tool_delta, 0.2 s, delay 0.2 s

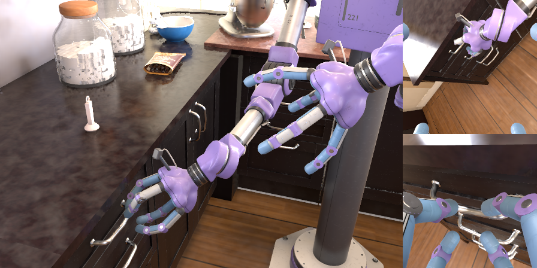R -169 747 845, -83 50 -25, 31 78 54, 50, tips 0 -35 179, 34 0 178, 0 35 179, -35 0 179. L 168 418 753, -69 67 27, 42 7 90, 195, tips 0 110 179, 110 0 179, 0 -110 179, -110 0 179. Camera 1555, 0 51 86, 100 0 0

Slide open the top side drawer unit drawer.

R502496537500499500501t500500500i500500501m500500500r500500500 L500500500500500500500
